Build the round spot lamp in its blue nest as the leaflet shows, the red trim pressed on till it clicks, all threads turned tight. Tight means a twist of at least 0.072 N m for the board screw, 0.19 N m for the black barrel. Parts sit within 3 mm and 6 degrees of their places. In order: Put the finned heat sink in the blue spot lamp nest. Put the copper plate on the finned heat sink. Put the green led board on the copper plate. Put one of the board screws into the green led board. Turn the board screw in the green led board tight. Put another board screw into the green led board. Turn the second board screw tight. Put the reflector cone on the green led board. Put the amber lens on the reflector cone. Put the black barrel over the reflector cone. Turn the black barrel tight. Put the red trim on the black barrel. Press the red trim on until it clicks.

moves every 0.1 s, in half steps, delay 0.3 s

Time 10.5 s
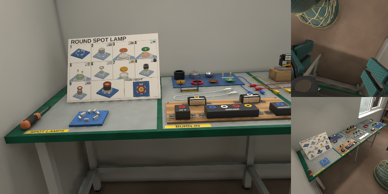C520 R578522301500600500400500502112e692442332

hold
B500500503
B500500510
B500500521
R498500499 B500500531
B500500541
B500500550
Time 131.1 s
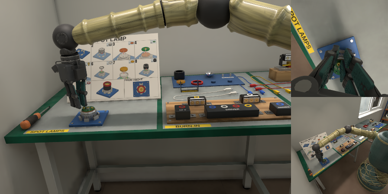C520 R433572444500600500547500588013e553504436

R501504481499390502500
R507500481499390502500
R508498484499412502494
R501500498500492500500
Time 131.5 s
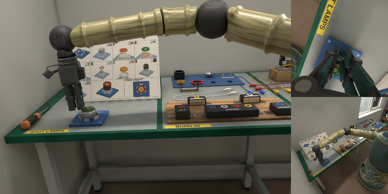C520 R432573439500600500458500591013e553509437

R492500510500570500500
R490498515500604500500
R495498518500610500500
R500498517500608500497e497482490
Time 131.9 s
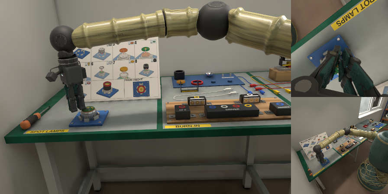C520 R432573439500600500457500590008e553509438

R504498517500606500506e500472489
R508498514501606498500e504474491
R510498512501606498500e506478496
R507500505500558500510e506506511
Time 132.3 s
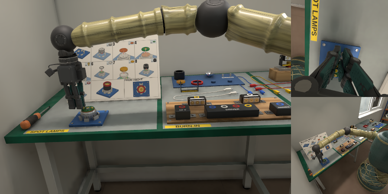C520 R432573444500600500536500593008e553506436

R497500492500472500506e501536515
R492502488500416500500
R492502486500400500500
R496500481500396500500
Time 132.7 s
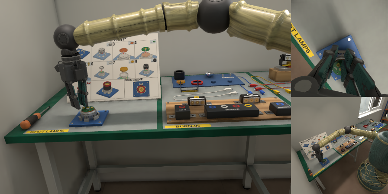C520 R433573444500600500558500582018e553507438

R499500480500394500500
R502500479500392500500
R505500481500392500500
R508500484499400502494
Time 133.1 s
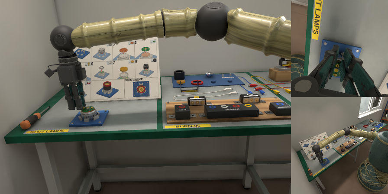C520 R432573441500600500492500600014e553511438

R502500494500474500500
R495498509500560500497
R490498515498600499500
R495498518498608499500
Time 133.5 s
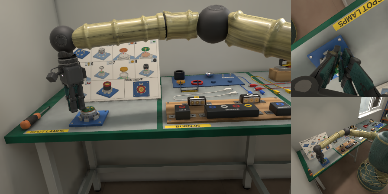C520 R433573438500600500439500580008e554512440

R500498517500608500500e497476490
R502498516501606498500e500474489
R507498516501606498500e504480495
R509500514500604500500e508478501
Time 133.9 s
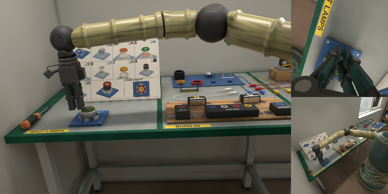C520 R432573443500600499523501597008e553509438

R510500508500572500506e509490505
R500500496500492500500e499510504
R491500486500424500500e492520499
R490500481500398500500
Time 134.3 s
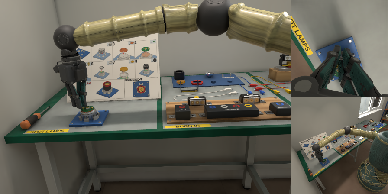C520 R434573446500600500573500569014e554506438

R495500481500394500500
R496500481500394500500
R502500479499392502500
R507500481499392502500
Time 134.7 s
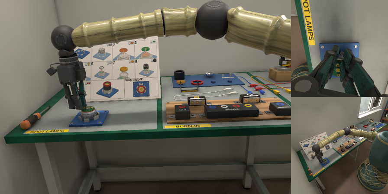C520 R432573442500600500516500599014e552510437

R510500485500394500494
R503500493500456500500
R493500506500546500500
R492500514500596500500
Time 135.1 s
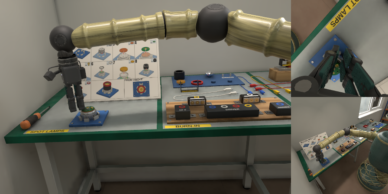C520 R433573438500600500439500579011e554512440

R495498518500608500500
R498498516500608500497e495480490
R500498517500606500500e498474489
R505498515500604500500
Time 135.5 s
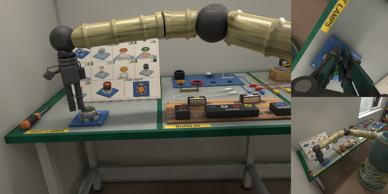C520 R432573441500600500489500599008e553511438

R509498514500604500500
R511500511501594498500
R507500505501554498500
R503500499500518500500
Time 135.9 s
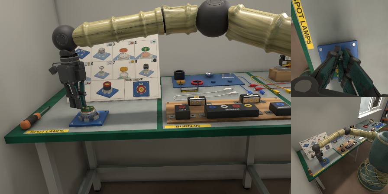C520 R433573445500600500564501577008e554506437

hold
hold
R495500492500454500506e497516503
R489500485500410500500e491526501
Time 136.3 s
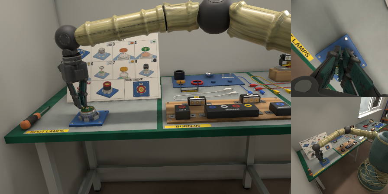C520 R434573446500600500581500558008e554505438

R489500483500396500500
R492500482500396500500
R496500481500394500500
R502500479500392500500
